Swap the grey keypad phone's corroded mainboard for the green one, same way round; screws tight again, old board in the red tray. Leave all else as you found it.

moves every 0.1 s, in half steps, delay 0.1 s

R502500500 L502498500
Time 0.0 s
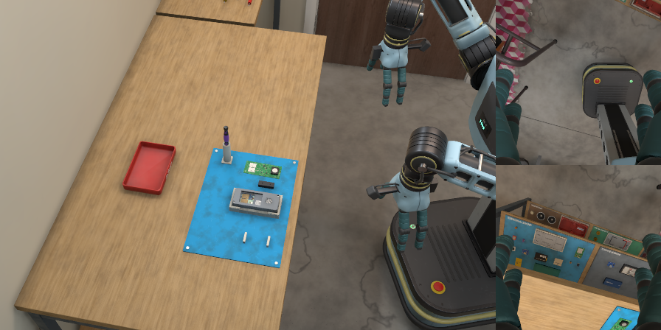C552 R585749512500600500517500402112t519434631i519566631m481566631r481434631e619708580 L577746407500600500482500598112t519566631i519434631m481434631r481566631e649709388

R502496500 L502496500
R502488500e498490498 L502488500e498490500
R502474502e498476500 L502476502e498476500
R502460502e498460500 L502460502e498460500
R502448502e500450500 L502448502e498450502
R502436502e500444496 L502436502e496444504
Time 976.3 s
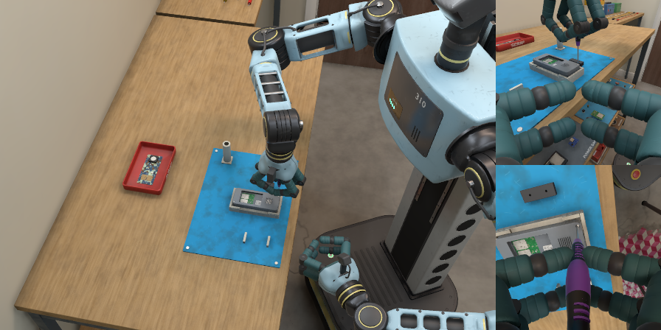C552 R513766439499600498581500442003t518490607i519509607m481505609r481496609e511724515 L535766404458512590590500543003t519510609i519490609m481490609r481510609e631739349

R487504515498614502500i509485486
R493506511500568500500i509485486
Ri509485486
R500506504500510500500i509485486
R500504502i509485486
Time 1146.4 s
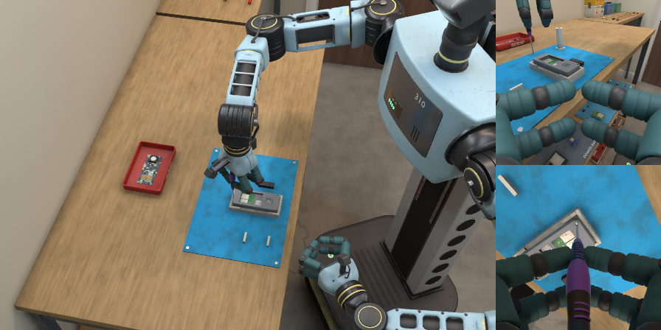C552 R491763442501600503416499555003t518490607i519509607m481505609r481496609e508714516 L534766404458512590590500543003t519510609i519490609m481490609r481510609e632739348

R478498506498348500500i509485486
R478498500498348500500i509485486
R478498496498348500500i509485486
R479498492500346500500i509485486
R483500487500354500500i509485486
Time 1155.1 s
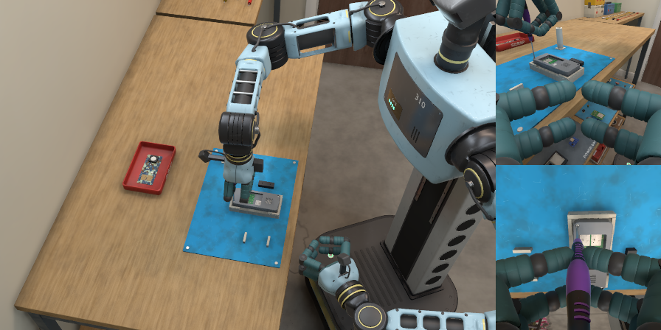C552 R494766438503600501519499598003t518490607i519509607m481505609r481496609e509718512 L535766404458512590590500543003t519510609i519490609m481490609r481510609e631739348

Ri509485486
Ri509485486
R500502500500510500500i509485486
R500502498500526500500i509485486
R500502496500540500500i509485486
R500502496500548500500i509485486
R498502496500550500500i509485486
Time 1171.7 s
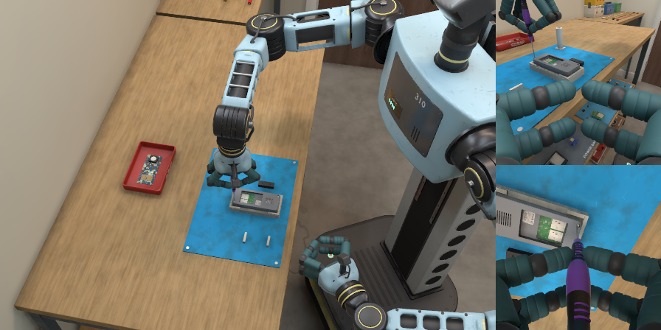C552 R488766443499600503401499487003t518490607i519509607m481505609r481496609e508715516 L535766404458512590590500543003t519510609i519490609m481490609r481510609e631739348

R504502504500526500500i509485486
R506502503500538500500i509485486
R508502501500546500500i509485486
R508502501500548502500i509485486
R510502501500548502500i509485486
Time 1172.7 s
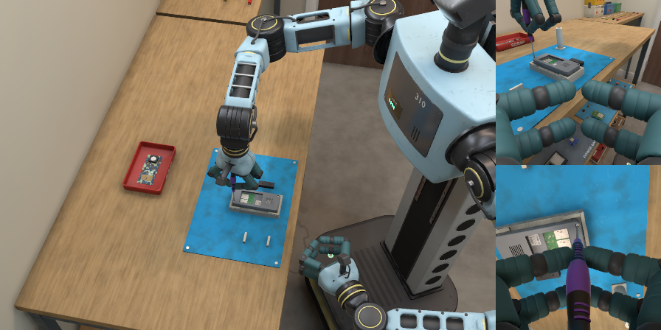C552 R491766443500600503410499543003t518490607i519509607m481505609r481496609e509716516 L535766404458512590590500543003t519510609i519490609m481490609r481510609e631739348

R508502499500548500500i509485486
R508502497500548500500i509485486
R508502497500548500500i509485486
R506502499500536498500i509485486
Ri509485486
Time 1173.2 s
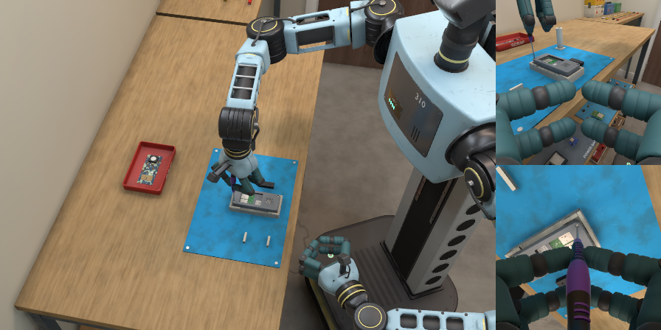C552 R492766442501600503428499569003t518490607i519509607m481505609r481496609e509717515 L535766404458512590590500543003t519510609i519490609m481490609r481510609e631739348

Ri509485486
Ri509485486
Ri509485486
Ri509485486
Ri509485486
R502502502500506500500i509485486
R502502500500520500500i509485486
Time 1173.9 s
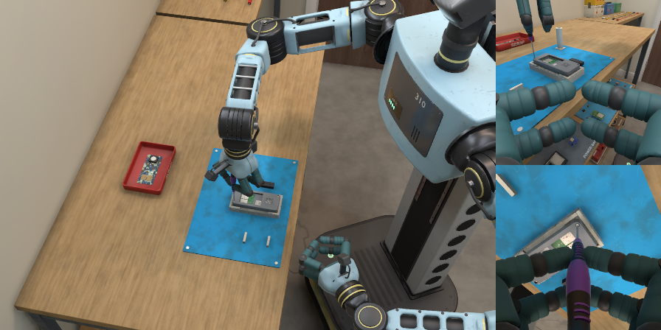C552 R492766442501600502431499572003t518490607i519509607m481505609r481496609e509717515 L535766404458512590590500543003t519510609i519490609m481490609r481510609e631739348

R504502498500534500500i509485486
R504502496502542500500i509485486
R506502495502546500500i509485486
R506502495500548500500i509485486
R506502495500548500500i509485486
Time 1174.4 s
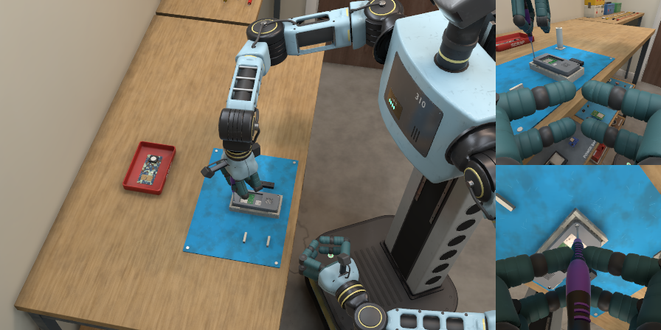C552 R493766441502600502452499588003t518490607i519509607m481505609r481496609e509718514 L535766404458512590590500543003t519510609i519490609m481490609r481510609e631739348

R506502495500548500500i509485486
R504502496500548500500i509485486
R504502496500548500500i509485486
R504502496500548498500i509485486
R501502494500548498500i509485486
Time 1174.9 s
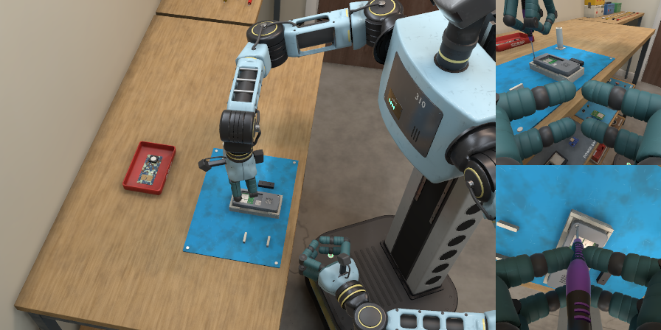C552 R494766439502600502484499599003t518490607i519509607m481505609r481496609e509718513 L535766404458512590590500543003t519510609i519490609m481490609r481510609e631739348

R501502494500548500500i509485486
R501502494500548500500i509485486
R502502496500542500500i509485486
R500502498500528500500i509485486
R500502500i509485486
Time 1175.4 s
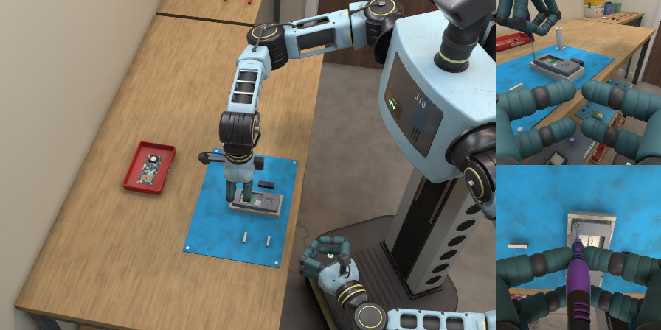C552 R494766438503600501514499599003t518490607i519509607m481505609r481496609e509719512 L535766404458512590590500543003t519510609i519490609m481490609r481510609e631739348

Ri509485486
Ri509485486
Ri509485486
Ri509485486
Ri509485486
R500502500500512498500i509485486
R500502498500526498500i509485486
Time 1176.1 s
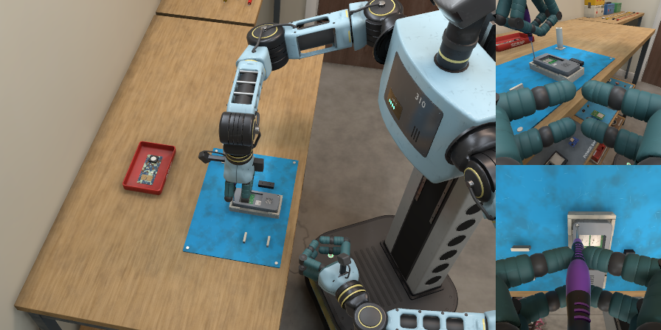C552 R494766438503600501516499599003t518490607i519509607m481505609r481496609e509719511 L535766404458512590590500543003t519510609i519490609m481490609r481510609e631739348

R500502496500540500500i509485486
R500502496500546500500i509485486
R500502496500548500500i509485486
R498502496498548500500i509485486
R498502496498548500500i509485486
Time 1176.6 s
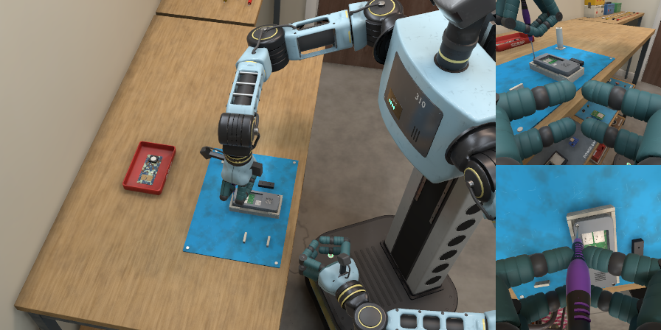C552 R493766436503600500542499591003t518490607i519509607m481505609r481496609e510720511 L535766404458512590590500543003t519510609i519490609m481490609r481510609e631739348

R498502496500548500500i509485486
R498502496500546500500i509485486
R496502496500546500500i509485486
R496502496500548500500i509485486
R496502496500548500500i509485486
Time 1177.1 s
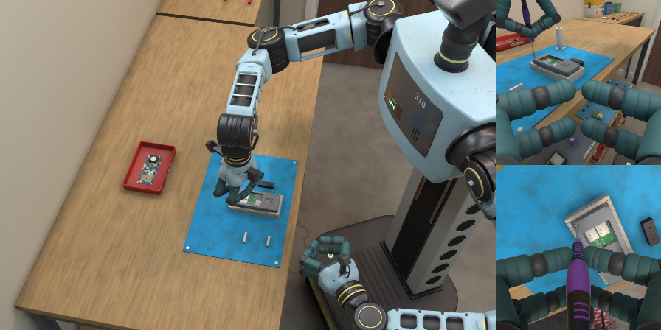C552 R492766435502600499569499572003t518490607i519509607m481505609r481496609e510720509 L535766404458512590590500543003t519510609i519490609m481490609r481510609e631739348

R496502496500548498500i509485486
R494502499498546498500i509485486
R496502500498536500500i509485486
Ri509485486
R500502502i509485486
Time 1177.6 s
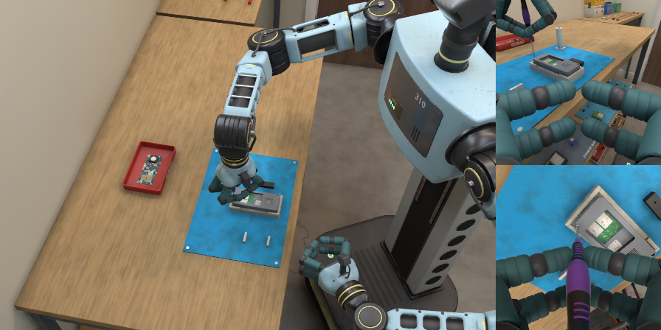C552 R491766434502600498588499548003t518490607i519509607m481505609r481496609e510721509 L535766404458512590590500543003t519510609i519490609m481490609r481510609e631739348

Ri509485486
Ri509485486
Ri509485486
Ri509485486
Ri509485486
Ri509485486
Ri509485486
Ri509485486
Ri509485486
Ri509485486
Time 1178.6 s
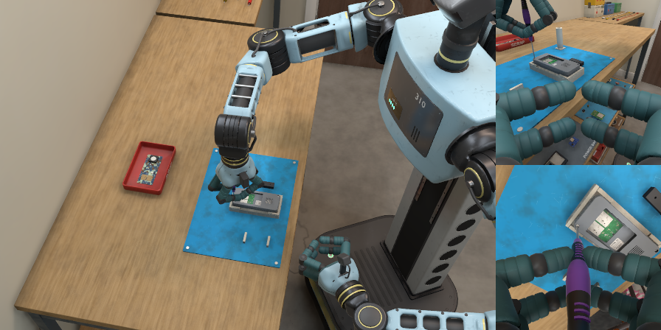C552 R491766434502600498589499546003t518490607i519509607m481505609r481496609e510721509 L535766404458512590590500543003t519510609i519490609m481490609r481510609e631739348

Ri509485486
Ri509485486
Ri509485486
Ri509485486
Ri509485486
Ri509485486
Ri509485486
Ri509485486
Ri509485486
Ri509485486
Ri509485486
R500502502500504498500i509485486
R498502500500516498500i509485486
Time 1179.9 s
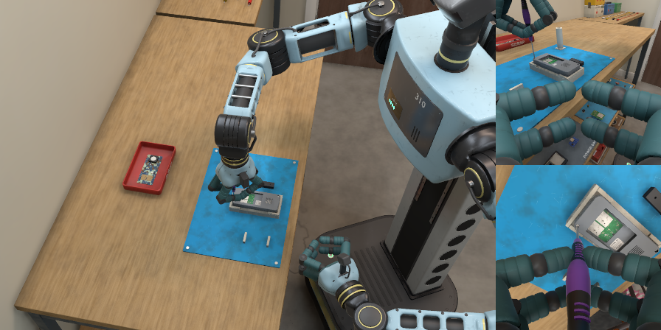C552 R491766434502600498589499546003t518490607i519509607m481505609r481496609e510721509 L535766404458512590590500543003t519510609i519490609m481490609r481510609e631739348

R496502500500530500500i509485486
R496502498500540500500i509485486
R494502501500546500500i509485486
R494502501498548500500i509485486
R494502501498548500500i509485486
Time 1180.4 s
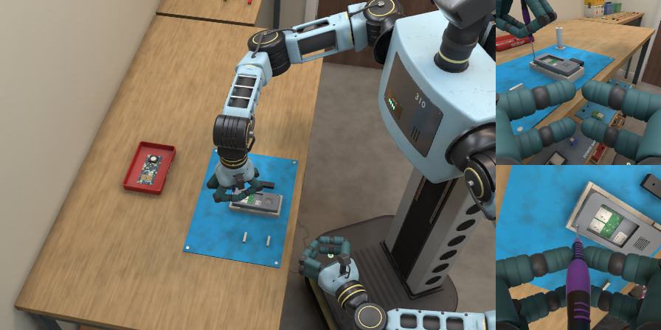C552 R490766434502600498597498525003t518490607i519509607m481505609r481496609e510721508 L535766404458512590590500543003t519510609i519490609m481490609r481510609e631739348

R494502501498548500500i509485486
R492502501500548500500i509485486
R492502503500548500500i509485486
R492502503500548500500i509485486
R494502505500548500500i509485486
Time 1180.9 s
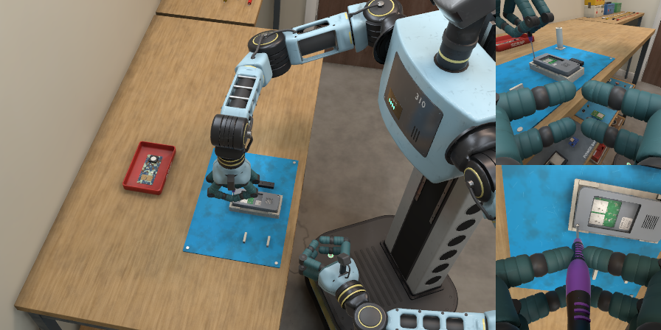C552 R489766434501600497600499493003t518490607i519509607m481505609r481496609e510722508 L535766404458512590590500543003t519510609i519490609m481490609r481510609e631739348

R494502505500548500500i509485486
R494502505500548500500i509485486e504512498
R494502505498544500500i509485486
R496502504498532500500i509485486
Ri509485487
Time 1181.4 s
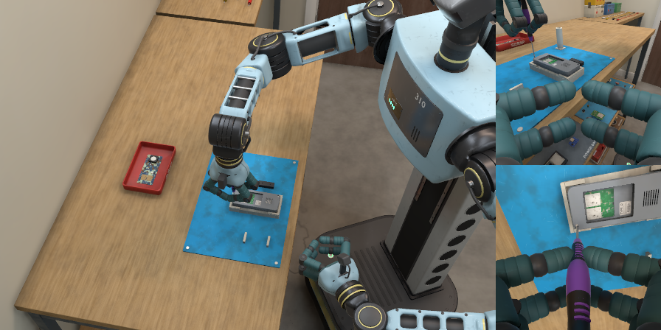C552 R487766434500600497592498461003t518490607i519509607m481505609r481496609e511723508 L535766404458512590590500543003t519510609i519490609m481490609r481510609e631739348

Ri509485486
Ri509485486
Ri509485486
Ri509485486
Ri509485487
Ri509485487
Ri509485486
Ri509485486
Ri509485486
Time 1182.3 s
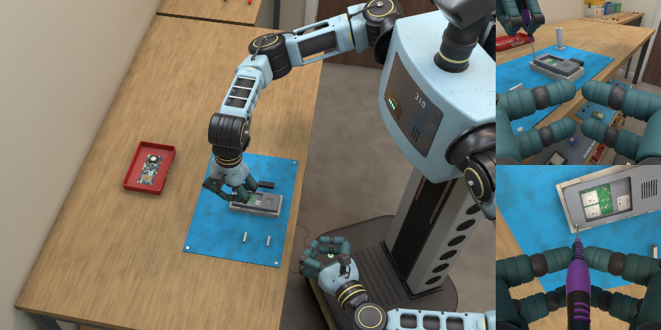C552 R487766434500600497590498457003t518490607i519509607m481505609r481496609e511723508 L535766404458512590590500543003t519510609i519490609m481490609r481510609e631739348

Ri509485486
Ri509485487
Ri509485487
Ri509485486
Ri509485486
Ri509485486
Ri509485487
Ri509485487
Ri509485486
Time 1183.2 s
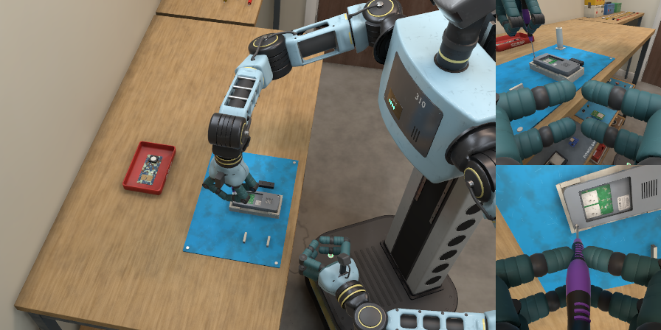C552 R487766434500600497590498457003t518490607i519509607m481505609r481496609e511723508 L535766404458512590590500543003t519510609i519490609m481490609r481510609e631739348

Ri509485486
Ri509485486
Ri509485487
Ri509485487
R500502502500502500500i509485486
R498502504500512500500i509485486
R496502504500526500500i509485486
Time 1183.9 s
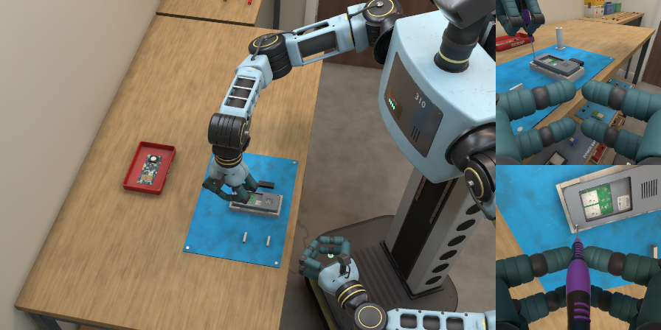C552 R487766434500600497589499455003t518490607i519509607m481505609r481496609e511723508 L535766404458512590590500543003t519510609i519490609m481490609r481510609e631739348

R495502507500538500500i509485487
R495502507500546500500i509485487
R495502507500548502500i509485486
R495502509500548502500i509485486
R495502509500548502500i509485486
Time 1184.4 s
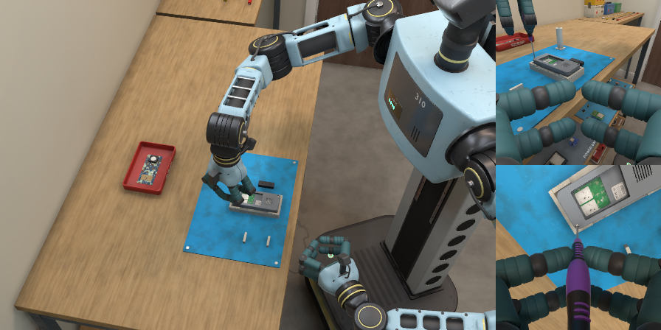C552 R486766435499600498573499431003t518490607i519509607m481505609r481496609e511724508 L535766404458512590590500543003t519510609i519490609m481490609r481510609e631739348

R495502509498548500500i509485486
R497502508498548500500i509485486
R497502508498548500500i509485486
R497502508500548500500i509485486
R497502510500548500500i509485486
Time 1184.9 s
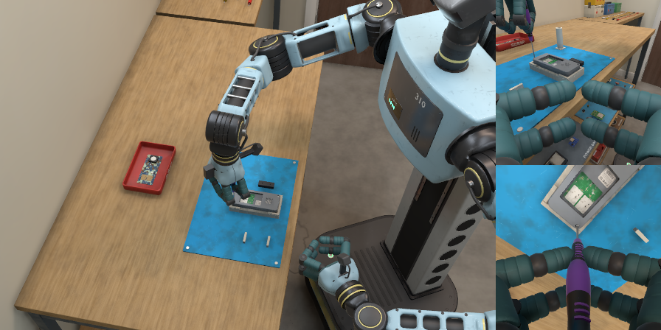C552 R485766436498600498546499411003t518490607i519509607m481505609r481496609e511725508 L535766404458512590590500543003t519510609i519490609m481490609r481510609e631739348

R497502510500548500500i509485486
R499502510500546502500i509485486
R499502508500536502500i509485486
Ri509485486
Ri509485486
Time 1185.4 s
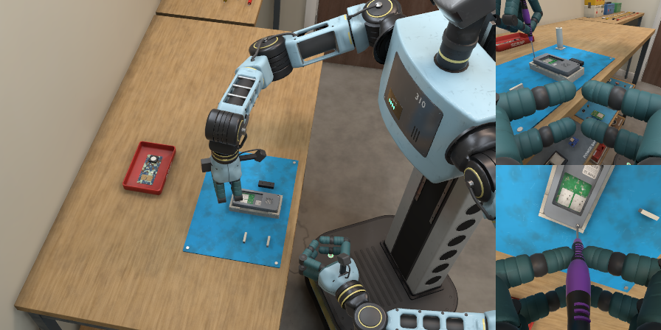C552 R484766437498600498520499402003t518490607i519509607m481505609r481496609e511726509 L535766404458512590590500543003t519510609i519490609m481490609r481510609e631739348

Ri509485486
Ri509485486
R502502502i509485486
Ri509485486
Ri509485486
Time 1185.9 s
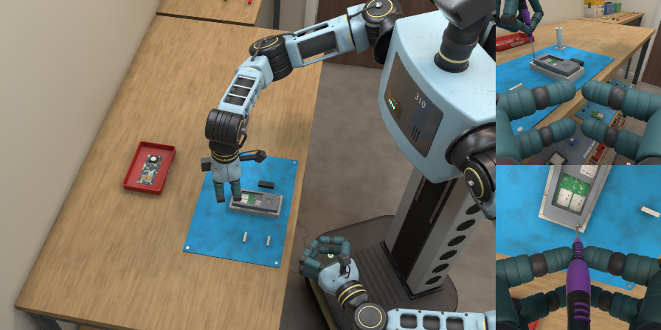C552 R484766437498600498519499402003t518490607i519509607m481505609r481496609e511726509 L535766404458512590590500543003t519510609i519490609m481490609r481510609e631739348

Ri509485486
Ri509485486
Ri509485486
Ri509485486
R500500502i509485486
R500492502i509485486
R502490502500494500500i509485486
R502490500500482500500i509485486
R506492495498454500500i509485486
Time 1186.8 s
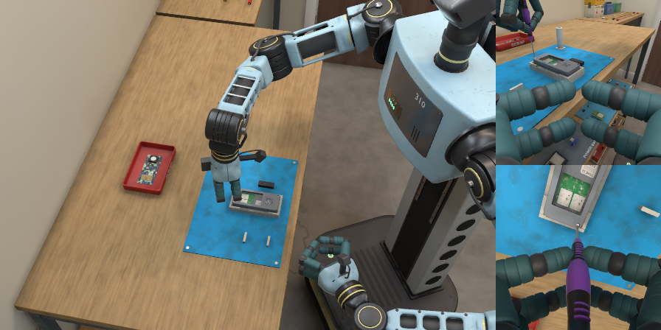C552 R484765437498600499520499402003t518490607i519509607m481505609r481496609e511725509 L534766404458512590590500543003t519510609i519490609m481490609r481510609e632739348

R509494489498414500500i509485486
R513494487498382500500i509485486
R515494485500362500500i509485486
R519496488500354500500i509485486
R521496492500350500500i509485486
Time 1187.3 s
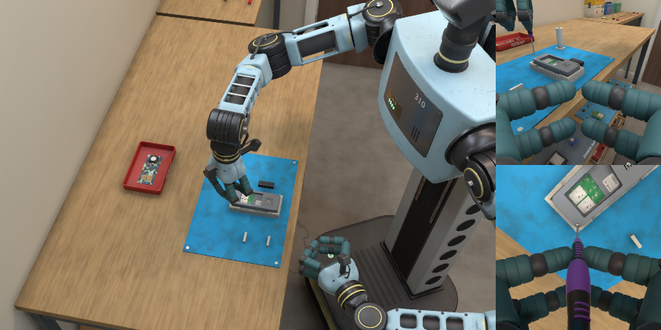C552 R486764435499600497577499436003t518490607i519509607m481505609r481496609e511722508 L534766404458512590590500543003t519510609i519490609m481490609r481510609e632739348

R524496498500350500500i509485486
R524496502498350500500i509485486
R523496506498350500500i509485486
R521496510500350498500i509485486
R519496514500350500500i509485486
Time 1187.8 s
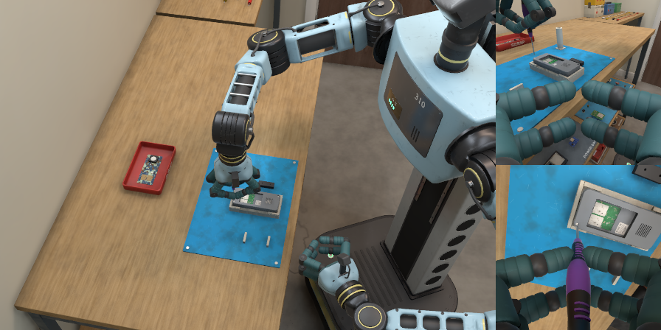C552 R491763434502600497594499534003t518490607i519509607m481505609r481496609e510720509 L534766404458512590590500543003t519510609i519490609m481490609r481510609e632739348

R518498519500352500500i509485486e497494508
R514498523500352500500i509485486e497496514
R510498525500350500500i509485486
R504498526500350498500i509485486
R500498526500350498500i509485486
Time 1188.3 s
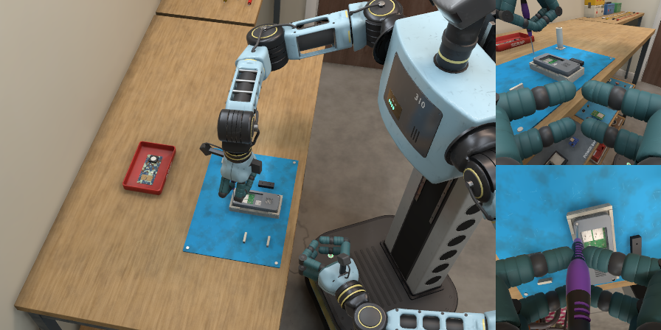C552 R493763438503600501518499598003t518490607i519509607m481505609r481496609e509718512 L534766404458512590590500543003t519510609i519490609m481490609r481510609e632739348

R496500524500350498500i509485486
R492498523498350500500i509485486
R486498521498350500500i509485486
R484498520500350500500i509485486
R481500514500350500500i509485486
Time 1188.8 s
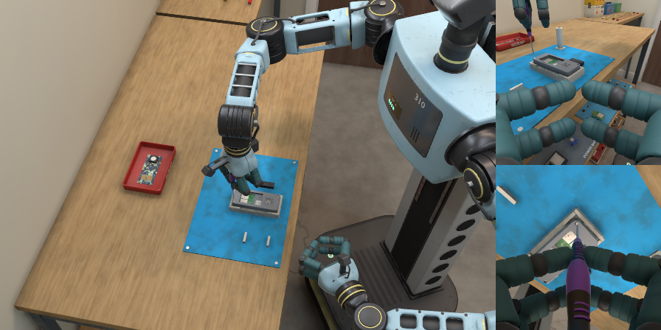C552 R492763442501600503424499565003t518490607i519509607m481505609r481496609e509715515 L534766404458512590590500543003t519510609i519490609m481490609r481510609e632739348

R479500510500350500500i509485486
R476500504500350500500i509485486
R478498500500350500500i509485486
R479498494500350500500i509485486
R481498490498350500500i509485486
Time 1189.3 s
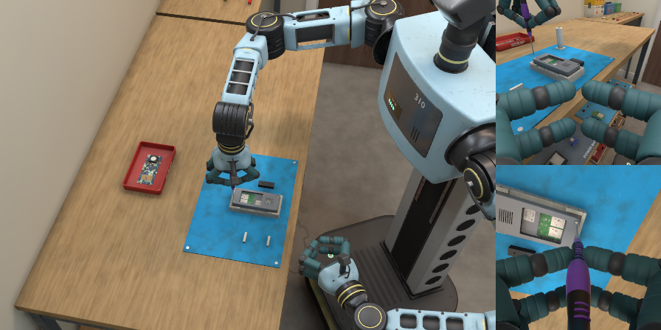C552 R487763443498600503405499468003t518490607i519509607m481505609r481496609e508713516 L534766404458512590590500543003t519510609i519490609m481490609r481510609e632739348

R485498489498372500500i509485486
R491498493500416500500i509485486
R498500498500458500500i509485486
Ri509485486
Ri509485486
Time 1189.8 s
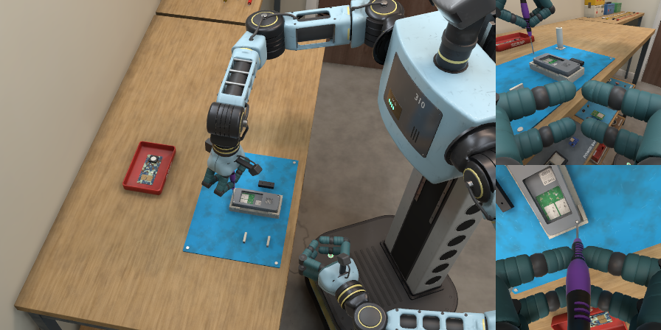C552 R485763441497600501447499415003t518490607i519509607m481505609r481496609e508712514 L534766404458512590590500543003t519510609i519490609m481490609r481510609e632739348

R500498502i509485486
Ri509485486
Ri509485486
Ri509485486
R502502502i509485486
R504506502500498500500i509485486
R504510502i509485486
